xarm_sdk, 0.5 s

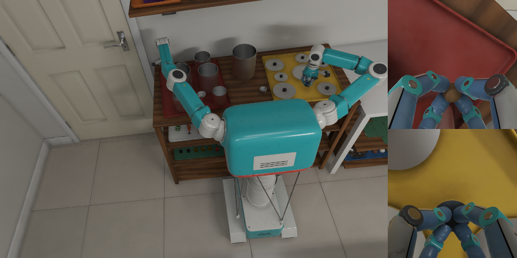R 396 -316 54, 0 0 -100, 1 100 0, 7, tips 0 -11 122, 10 0 122, 0 10 122, -11 0 122. L 644 494 69, 9 4 -100, 17 98 6, 12, tips 0 13 121, 13 0 121, 0 -12 122, -12 0 122. Base. Camera -740 289 1267, 60 5 -80, -6 -99 -11
right.set_servo_cartesian([396.3, -315.5, 53.9, 179.9, 0.1, 179.7])
right.set_gripper_position(49)
right.move_thumb(0.0, -10.5, 121.7)
right.move_index(10.3, 0.0, 121.9)
right.move_middle(0.0, 10.2, 122.0)
right.move_ring(-10.6, 0.0, 121.9)
left.set_servo_cartesian([643.6, 494.4, 68.5, 176.8, 4.7, 169.8])
left.set_gripper_position(80)
left.move_thumb(0.0, 12.9, 121.4)
left.move_index(13.1, 0.0, 121.2)
left.move_middle(0.0, -12.4, 121.5)
left.move_ring(-12.1, 0.0, 122.0)
base.move(0.0, 0.0, 0.0)

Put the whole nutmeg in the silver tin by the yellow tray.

right.set_servo_cartesian([396.2, -315.7, 53.9, 179.9, 0.1, 179.7])
right.set_gripper_position(0)
right.move_thumb(0.0, 8.4, 108.7)
right.move_index(-13.7, -2.0, 105.9)
right.move_middle(0.0, -17.8, 101.0)
right.move_ring(16.4, -1.0, 101.8)
left.set_servo_cartesian([628.8, 457.5, 172.1, 176.9, 5.2, 169.7])
left.set_gripper_position(3)
left.move_thumb(0.0, -13.2, 100.9)
left.move_index(-23.0, 0.0, 88.2)
left.move_middle(0.0, 24.6, 87.5)
left.move_ring(25.5, 0.0, 85.9)
base.move(0.1, 0.0, 0.0)
